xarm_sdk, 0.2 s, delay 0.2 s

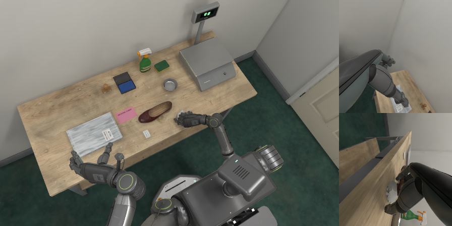R 560 -161 19, 78 2 -62, -3 100 0, 61, tips 18 2 148, 18 109 149, 7 52 89, -12 48 78, -25 46 71. L 423 414 606, 78 -19 -60, -20 -98 4, 114, tips 18 13 147, 25 -124 148, 5 -124 149, -15 -125 145, -33 -123 122. Camera 109 370 1584, 30 -27 -91, -48 -87 10
right.set_servo_cartesian([560.0, -161.4, 19.4, -179.6, 51.7, -178.2])
right.set_gripper_position(454)
right.move_thumb(18.1, 1.6, 148.0)
right.move_index(18.0, 109.2, 149.5)
right.move_middle(7.0, 51.6, 88.5)
right.move_ring(-11.7, 47.8, 78.5)
right.move_little(-25.3, 46.5, 70.9)
left.set_servo_cartesian([422.9, 414.5, 605.8, 176.0, -53.1, -8.6])
left.set_gripper_position(850)
left.move_thumb(17.9, 12.6, 147.0)
left.move_index(25.1, -124.1, 148.4)
left.move_middle(4.7, -124.5, 149.1)
left.move_ring(-14.9, -125.2, 144.7)
left.move_little(-33.4, -123.0, 122.4)

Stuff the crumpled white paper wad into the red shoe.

right.set_servo_cartesian([559.8, -161.5, 18.8, -179.6, 51.7, -178.2])
right.set_gripper_position(371)
right.move_thumb(18.1, 10.6, 148.0)
right.move_index(18.0, 101.4, 149.5)
right.move_middle(7.0, 51.6, 88.6)
right.move_ring(-11.8, 47.5, 78.1)
right.move_little(-25.2, 46.5, 71.3)
left.set_servo_cartesian([423.1, 414.5, 605.8, 176.2, -53.2, -8.7])
